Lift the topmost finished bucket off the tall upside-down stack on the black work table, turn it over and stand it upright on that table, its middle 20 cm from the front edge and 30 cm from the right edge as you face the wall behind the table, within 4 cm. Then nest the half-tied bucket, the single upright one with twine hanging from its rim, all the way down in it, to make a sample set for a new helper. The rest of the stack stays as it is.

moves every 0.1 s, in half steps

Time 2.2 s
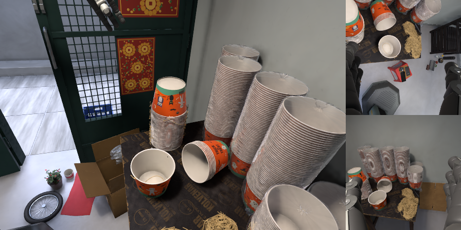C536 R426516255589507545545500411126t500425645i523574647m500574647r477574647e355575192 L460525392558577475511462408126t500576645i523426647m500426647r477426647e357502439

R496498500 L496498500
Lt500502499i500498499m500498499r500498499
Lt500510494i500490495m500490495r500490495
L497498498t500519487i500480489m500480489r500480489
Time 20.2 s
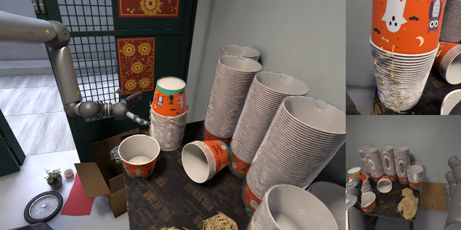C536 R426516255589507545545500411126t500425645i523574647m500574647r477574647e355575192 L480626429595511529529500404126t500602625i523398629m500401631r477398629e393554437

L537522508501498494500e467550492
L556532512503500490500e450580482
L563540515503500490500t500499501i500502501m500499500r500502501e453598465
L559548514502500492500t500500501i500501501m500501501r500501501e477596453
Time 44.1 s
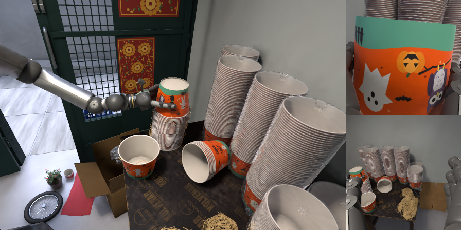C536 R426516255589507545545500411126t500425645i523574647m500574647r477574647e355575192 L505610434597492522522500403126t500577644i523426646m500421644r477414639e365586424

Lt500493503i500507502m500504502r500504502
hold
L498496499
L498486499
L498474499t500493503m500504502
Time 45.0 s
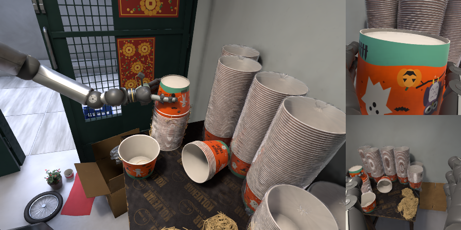C536 R426516255589507545545500411126t500425645i523574647m500574647r477574647e355575192 L505602434597491522522500403126t500573646i523430647m500425646r477417640e364584426

L498468499m500503501r500502501
L498472499t500496502i500505501m500503501
L497480501t500496502i500505501m500503501r500503502
Lt500496502
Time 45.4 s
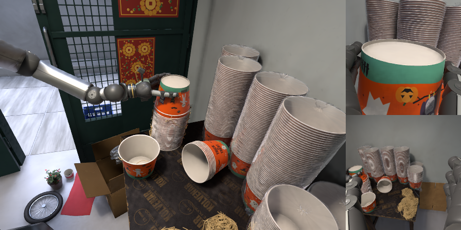C536 R426516255589507545545500411126t500425645i523574647m500574647r477574647e355575192 L505597434597491522522500403126t500571647i523433648m500428647r477419641e363581428

Lt500495501i500504500m500503501r500503502
hold
L498500499t500496501i500505500
L497504498t500496501i500506501m500504502r500502501
L494510499
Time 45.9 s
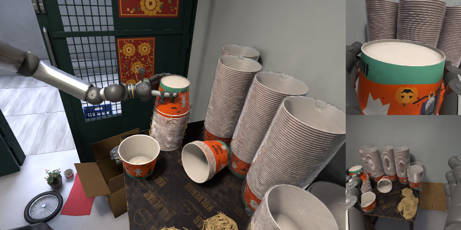C536 R426516255589507545545500411126t500425645i523574647m500574647r477574647e355575192 L505598434597491522522500403124t500570647i523434647m500428647r477421643e363581428

L494512499t500495501
L496510500t500496501i500504501m500503501
L497506501t500499500i500501500m500501500
Lt500500501i500499500m500499500r500499500
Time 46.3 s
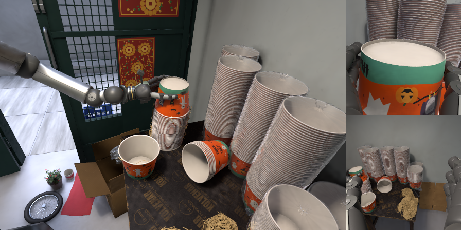C536 R426516255589507545545500411126t500425645i523574647m500574647r477574647e355575192 L504600434597491522522499403125t500571646i523433646m500428647r477422643e363582427

L498500499t500500501m500499500r500498499
Lt500500501m500499500
Lt500501500i500500501m500499499r500498498
Lt500502498i500498500m500497498r500496497
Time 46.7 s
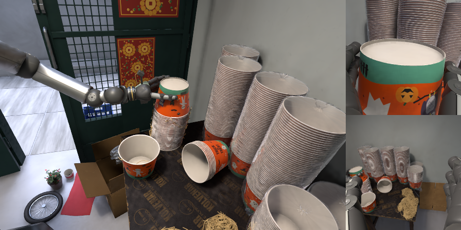C536 R426516255589508545545500411126t500425645i523574647m500574647r477574647e355575192 L504600434597491522522500403126t500573647i523431646m500426647r477420643e363582427

Lt500509495i500492499m500493496r500492494
Lt500510494i500488496m500492496r500491494
Lt500509495i500489496r500493496
Lt500506497m500497498r500497499
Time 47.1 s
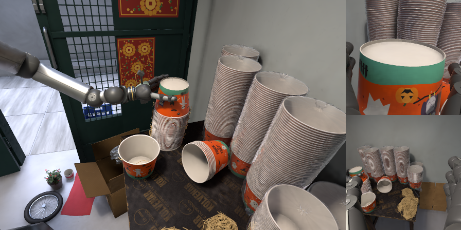C536 R426516255589507545545500411126t500425645i523574647m500574647r477574647e355575192 L505600434597491522522500403126t500581641i523419643m500419643r477411637e363582427

Li500497498r500500501
Lt500502499
Lr500502502
L494500499t500501499i500499499m500498499r500501501
L486514496501500503500t500505497i500495497m500495497r500497498
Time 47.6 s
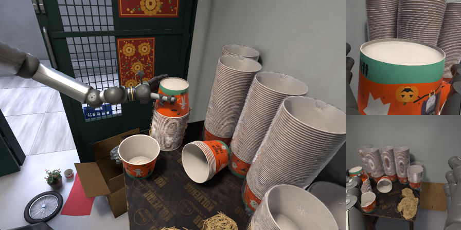C536 R426516255589508545545500411126t500425645i523574647m500574647r477574647e355575192 L504601434597491522522500403126t500584640i523417642m500417642r477412638e363582427

L477530491502500504500t500506496i500494496m500494496
L471540487501500505500r500498498e485506493
L468548488503500507500e486506492
L471562490503500507500r500502501e489514487
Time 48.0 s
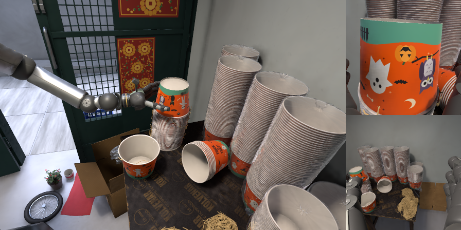C536 R426516255589508545545500411126t500425645i523574647m500574647r477574647e355575192 L498611431597496522522503403126t500589637i523412638m500412638r477410636e359584425

L478572494501498505500r500502502e498524480
L486582496501500505500e508532475
L491592499e514538469
L496590500501500503500e521540466
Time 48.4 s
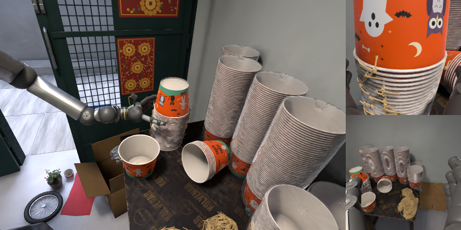C536 R426516255589508545545500411126t500425645i523574647m500574647r477574647e355575192 L496631431597498522522505403126t500589636i523412638m500412638r477412638e361590420

L497584501502500504500e524538463
L500568500e524530468
L501558498501500503500
L502542501
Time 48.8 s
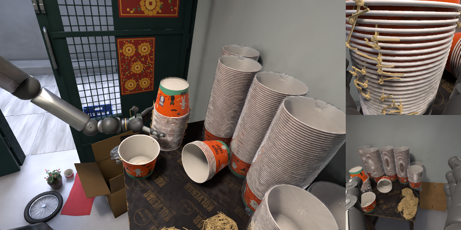C536 R426516255589508545545500411126t500425645i523574647m500574647r477574647e355575192 L496646431597500522522506403126t500589636i523412638m500412638r477412638e366598412

L500534500502500501500
L500516500
hold
hold
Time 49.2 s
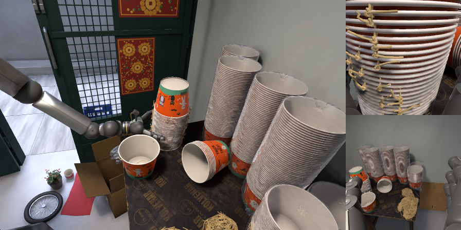C536 R426516255589508545545500411126t500425645i523574647m500574647r477574647e355575192 L497649431597500522522507403126t500589636i523412638m500412638r477412638e368600409

hold
L497498501
L497498498
L496492495502498501500
L497486493
L499478495
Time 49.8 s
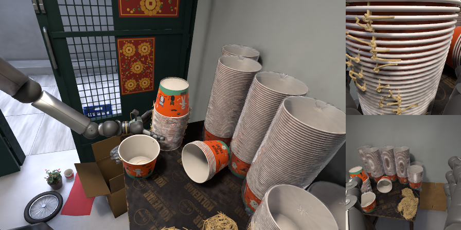C536 R426516255589508545545500411126t500425645i523574647m500574647r477574647e355575192 L496648431597501523523508403126t500589636i523412638m500412638r477412638e367600410

L499472497
L501468498
L500466500
L502464501
